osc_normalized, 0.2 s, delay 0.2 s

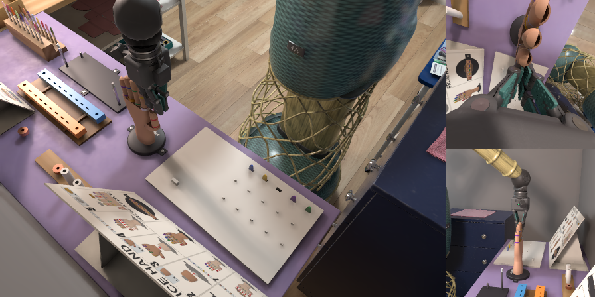R 644 -98 1028, 0 1 -100, -100 -4 0, 3. Camera 952 375 1628, -44 -37 -82, -67 74 2

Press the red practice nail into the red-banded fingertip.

[0.002, -0.002, -0.016, 0.000, 0.000, 0.000, 1.00]
